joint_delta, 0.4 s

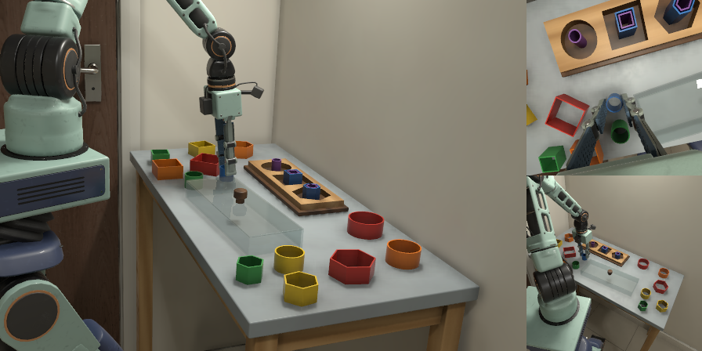R joints -43 40 -44 115 44 35 -9, 493 45 55, 10 -4 -99, -35 -94 0, 33. Torso joints 344. Base. Camera -462 -1088 522, 65 69 -31, 74 -67 6

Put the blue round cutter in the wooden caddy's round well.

R522536463367468610538497 B500500500
